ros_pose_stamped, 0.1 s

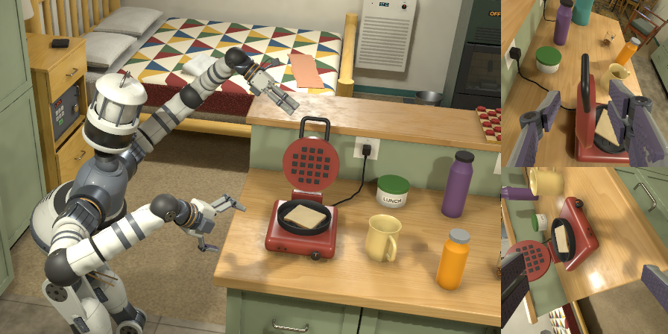R 466 -223 1097, 58 59 -57, -39 -41 -83, 120. L 570 248 1256, 83 -17 -53, 0 -95 31, 55. Camera 703 -1593 2079, -12 86 -50, 99 16 5
right_pose: {position: {x: 0.4655, y: -0.2234, z: 1.0967}, orientation: {x: -0.820, y: 0.332, z: -0.178, w: 0.431}}
right_gripper: {position: 0.1199}
left_pose: {position: {x: 0.5700, y: 0.2477, z: 1.2560}, orientation: {x: 0.872, y: 0.076, z: 0.463, w: 0.139}}
left_gripper: {position: 0.0550}

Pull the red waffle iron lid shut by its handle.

right_pose: {position: {x: 0.4468, y: -0.2686, z: 1.0973}, orientation: {x: -0.821, y: 0.334, z: -0.176, w: 0.428}}
right_gripper: {position: 0.1200}
left_pose: {position: {x: 0.5778, y: 0.2471, z: 1.2530}, orientation: {x: 0.868, y: 0.076, z: 0.471, w: 0.138}}
